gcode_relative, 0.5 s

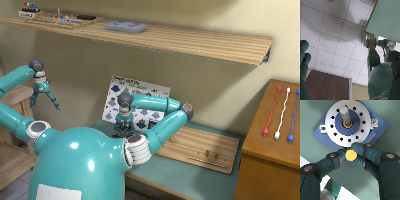R 343 -91 982, 26 14 -95, 43 -90 -1, 8, tips 0 -13 145, 12 10 146, -12 12 146. L 320 341 1095, 0 0 -100, 0 -100 0, 126, tips 0 75 145, 12 -74 147, -12 -74 147. Camera -834 -500 1815, 86 20 -46, 22 -98 0

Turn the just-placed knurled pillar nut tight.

T1 G91 G1 X1.9 Y-1.2 Z0.3 A9.9 B14.8 C-57.9 S0.0
T1 M100 (middle) 0.0 -0.9 0.5
